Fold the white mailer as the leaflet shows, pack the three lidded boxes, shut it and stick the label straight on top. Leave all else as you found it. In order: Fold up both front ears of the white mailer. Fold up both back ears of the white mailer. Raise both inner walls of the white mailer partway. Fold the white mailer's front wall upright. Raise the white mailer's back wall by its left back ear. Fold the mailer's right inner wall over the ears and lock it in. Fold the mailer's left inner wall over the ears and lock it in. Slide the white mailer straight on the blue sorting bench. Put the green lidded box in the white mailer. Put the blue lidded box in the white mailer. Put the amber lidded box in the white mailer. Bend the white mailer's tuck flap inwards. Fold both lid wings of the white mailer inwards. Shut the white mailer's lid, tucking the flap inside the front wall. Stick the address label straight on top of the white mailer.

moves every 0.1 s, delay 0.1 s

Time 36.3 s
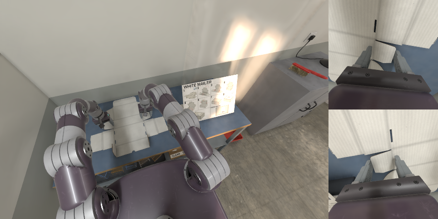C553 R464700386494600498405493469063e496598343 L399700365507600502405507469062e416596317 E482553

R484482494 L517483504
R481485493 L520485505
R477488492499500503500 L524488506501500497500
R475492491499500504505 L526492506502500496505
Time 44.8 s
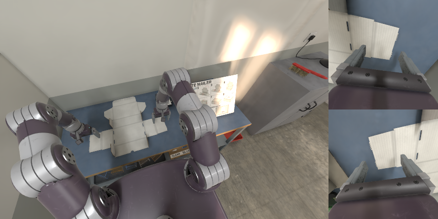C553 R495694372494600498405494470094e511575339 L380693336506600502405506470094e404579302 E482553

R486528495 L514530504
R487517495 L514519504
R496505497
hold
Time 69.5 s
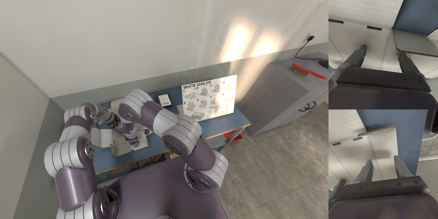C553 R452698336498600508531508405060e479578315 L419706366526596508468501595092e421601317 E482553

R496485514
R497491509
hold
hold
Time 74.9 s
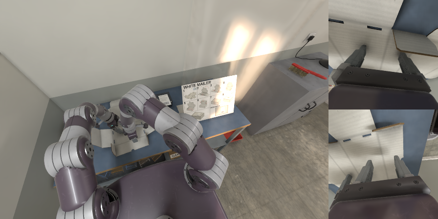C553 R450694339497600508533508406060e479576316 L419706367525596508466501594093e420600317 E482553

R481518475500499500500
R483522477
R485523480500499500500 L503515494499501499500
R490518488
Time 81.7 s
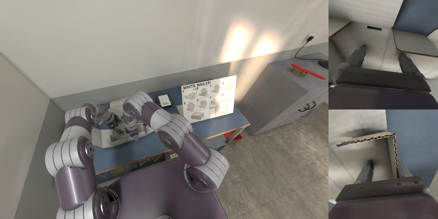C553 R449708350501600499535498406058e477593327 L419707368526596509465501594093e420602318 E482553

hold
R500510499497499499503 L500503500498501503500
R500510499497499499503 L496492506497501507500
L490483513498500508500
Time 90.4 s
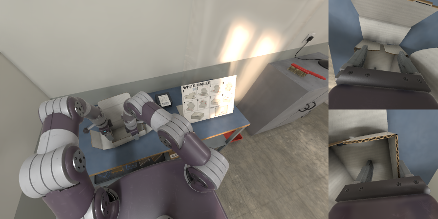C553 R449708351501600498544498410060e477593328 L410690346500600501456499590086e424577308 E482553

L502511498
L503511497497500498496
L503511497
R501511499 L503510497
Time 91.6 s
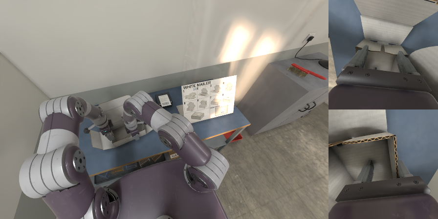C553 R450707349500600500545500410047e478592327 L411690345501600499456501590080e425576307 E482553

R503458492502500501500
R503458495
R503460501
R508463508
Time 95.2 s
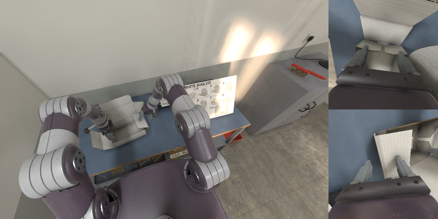C553 R463690371458588479421453460060e506584344 L411691345500600499456501590081e425576307 E482553

R481505490
R485506492500500500497
R489508494502500497500
R494511496503500494489
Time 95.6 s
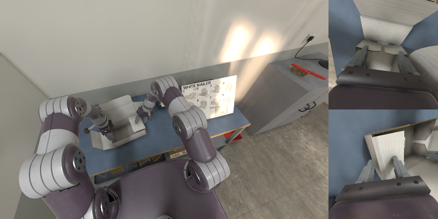C553 R456692367458588479421453460053e502586343 L411691345501600499456501590081e425576307 E482553

R498512499505500489500
R500514499507500486490
R500514500508500484500
R499514499508500484500
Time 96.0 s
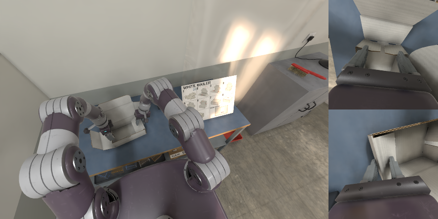C553 R456696367475596487415472456035e496587340 L411691345500600499456501590081e424576307 E482553

R499512499508500484500
R500510500508500484508
R501510501508500484500
R502510501508500486500
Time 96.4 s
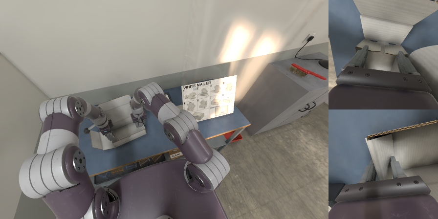C553 R456701367499600499411498454043e487589336 L412691345501600499456501590081e425576307 E482553

R503507502506500489500
R504505502504500492500
R504503503503500496500
R506501503501500499490
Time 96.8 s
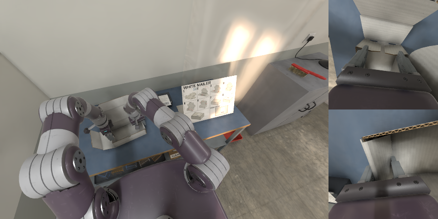C553 R458703368513599506412515455043e482593333 L412691345501600499456501590081e425576307 E482553

R506499503500500500487
R507498503
R506499503501501498490
R505500502501501498490
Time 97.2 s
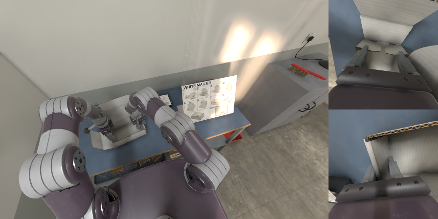C553 R459703369512599506412514455029e483593333 L412691345501600500456501590081e425576307 E482553

R503501501501500499490
R502500501501500499490
R501501500501500496490
R501502500503500493491
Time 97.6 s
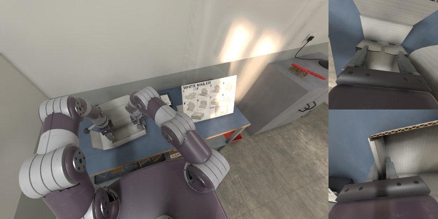C553 R460703369513599507412514455018e483592333 L411691345501600499456501590081e425576307 E482553

R502502500504500491491
R502503501505500490490
R502504501505500490490
R502506501504500491490
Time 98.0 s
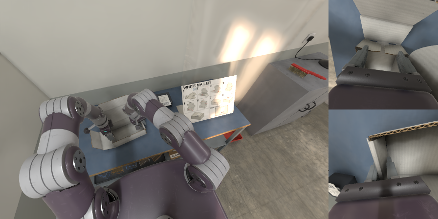C553 R460703370521597511413524456023e481594332 L411691345501600499456501590081e425576308 E482553

R502506500503500493490
R501506500502500495490
R501506500502501495490
R501506500502501495490
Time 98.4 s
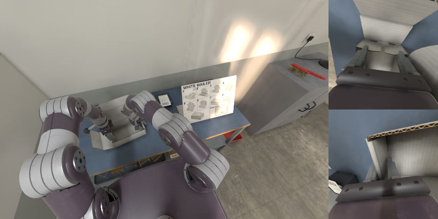C553 R460703370524596513414528456025e479596331 L411691345500600499456501590081e424577308 E482553

hold
R500503500500500498521 L500503496
R499497499498500502500 L498491496
R498481499497500507496 L496479496
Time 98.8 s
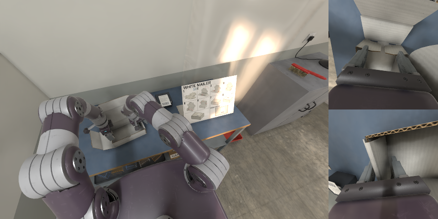C553 R461704369524596512414527456046e480596330 L412690344501600498456502590081e425576307 E482553

R498468496494500513500 L495470496
R498464495493500515494 L491472493500497500500
R498464497493501514500 L485478491500493500500
R498474499495500510500 L479485490500485500482
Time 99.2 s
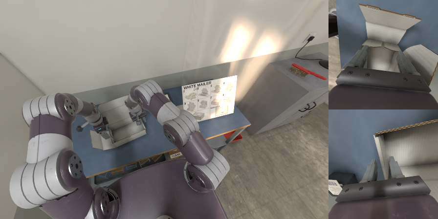C553 R459691368506600504411507455036e486583331 L408679342501600499453502588081e424569302 E482553

R499489500497500504500 L475491488499474500500
R500500500499500501464 L473494486499467500473
R500505499 L474496486500465500500
R501506499 L474497485500464500480
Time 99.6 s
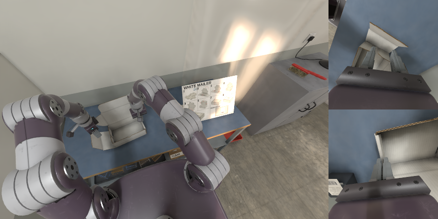C553 R459687368500600500411500454000e490578331 L397675336502600499422502563043e420566297 E482553

R502506499 L474498485500464499500
R502506499 L474500486500464499484
R501506499 L475504487499465500500
R501507500 L480512489499465500495
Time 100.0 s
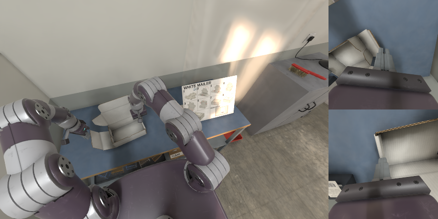C553 R459689368500600500411500454000e490580333 L385675331504600501401504512004e413566294 E482553

R501507500 L488521493500465500500
L495526497500468500500
L501528501500476500500
L503522503500484500500
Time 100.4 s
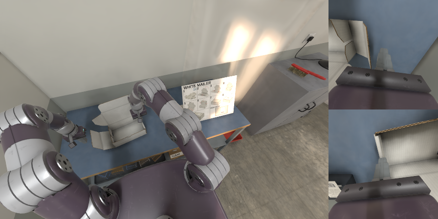C553 R459689369500600500411500454000e490581333 L380685329504600502407504464000e407572295 E482553

L503510502
hold
L502499500500500501500
L501499500
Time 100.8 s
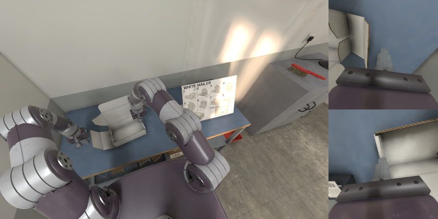C553 R459689369500600500411500454000e490581333 L381689329504600502411504455000e406576297 E482553

hold
L506500503502500497500
L515500507504501492500
L522498510505501489500
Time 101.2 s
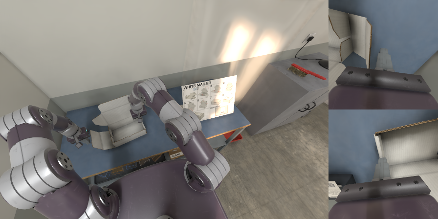C553 R459689369500600500411500454000e490581333 L383689330507600504411507455000e406576297 E482553

L525495512506500488500
L527493513507500487512
L527492514507501487500
L526495514506501488531
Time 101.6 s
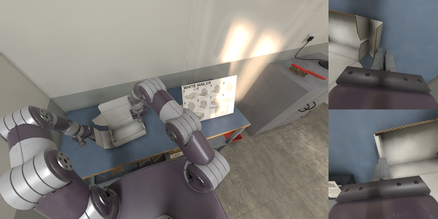C553 R459689369500600500411500454000e490581333 L393687335524596512414527457012e406576297 E482553

L526501513506500488500
L524507512505500490528
L522510511504500492500
L522509510503500494493
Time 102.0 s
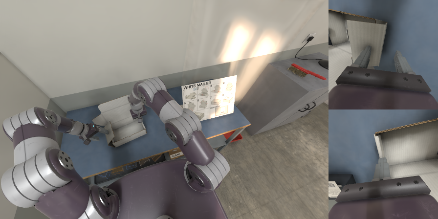C553 R459689369500600500411500454000e490581333 L403688341538590520419543459067e406579298 E482553

L523506510
L522505510500500499496
L518505508
L513507506500500502497
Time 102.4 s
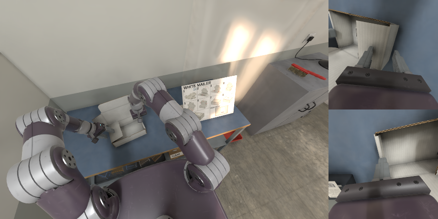C553 R459689369500600500411500454000e489581333 L412691345542588521421547460055e409582301 E482553

L509509504499500504500
L505511502496500508489
L501512500493500513500
L501513499492500515490
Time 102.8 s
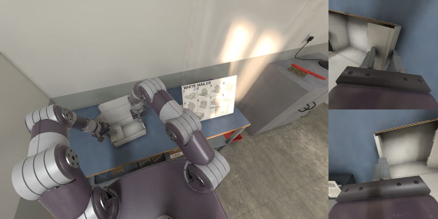C553 R459689369500600500411500454000e490581334 L415695346534593517417538458042e413583304 E482553

L500513500492500516500
L501513500492500516500
L501510501491501517500
L500508500492501516509
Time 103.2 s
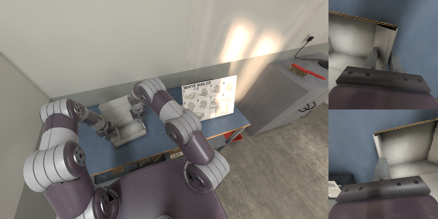C553 R459689369500600500411500454000e489581333 L414700345511599505412512455034e420582310 E482553

L499509500493500515500
L499509500494500513500
L497505499495500510500
L496503499497500506500
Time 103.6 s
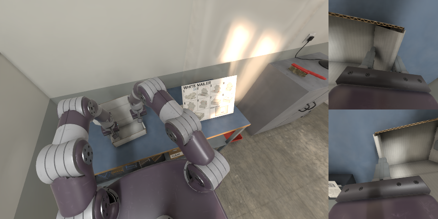C553 R459689369500600500411500454000e489581333 L413703345490599495411489455044e428585315 E482553

L495502498499500503500
L494500497500501501487
L494498497
L495497497
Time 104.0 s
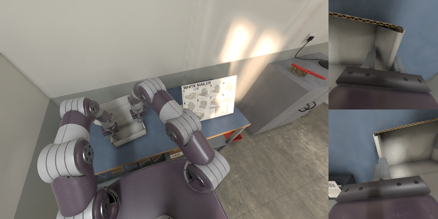C553 R458689369500600500411500455000e489581333 L411703344487599494411485456035e428586315 E482553

L496499497499500501494
hold
hold
L499500498499500502490
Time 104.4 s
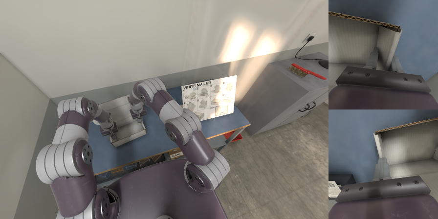C553 R458689369499600500411500455000e489581333 L410703344488599494411486456030e427585314 E482553

L499500498499500502490
L499500498499500502490
L499500499499500502490
L500501499498500504490
